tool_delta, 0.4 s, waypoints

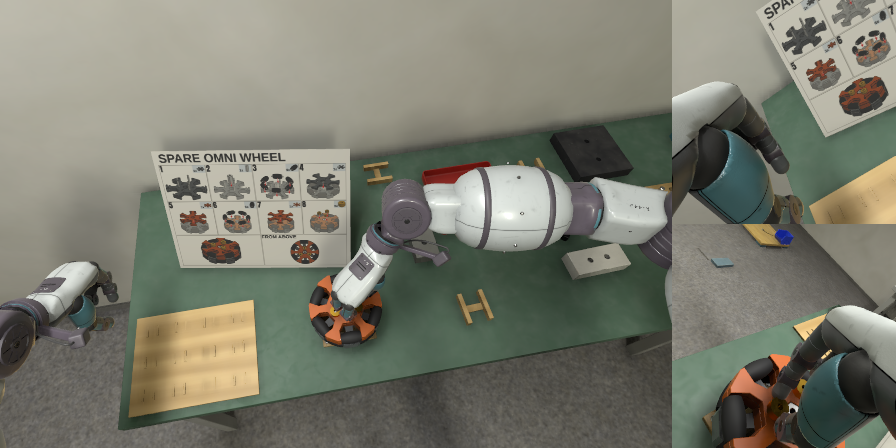R 17 801 281, -3 100 -2, -77 -4 -63, 2, tips 14 42 153, 29 75 155, 9 55 88. L -438 698 243, 0 100 0, 13 0 -99, 14, tips 21 -34 153, 23 -82 155, 8 -54 93. Base. Camera 1687, -3 86 51, 100 3 0

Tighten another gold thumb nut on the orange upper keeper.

R500500500500500500503t508496500i494502500m500500499 L500500500500500500501t500500500i500500500m500500500 B500500500
